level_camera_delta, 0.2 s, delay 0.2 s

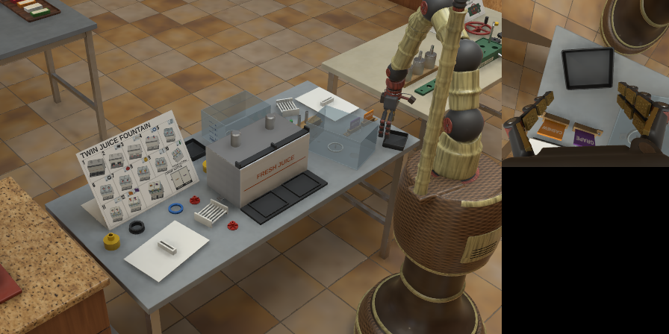R 597 1562 2323, 0 100 0, -39 0 -92, 128. Base. Camera 1616, 1 61 79, 100 -1 0

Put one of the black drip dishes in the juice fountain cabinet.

R517505489500499500500
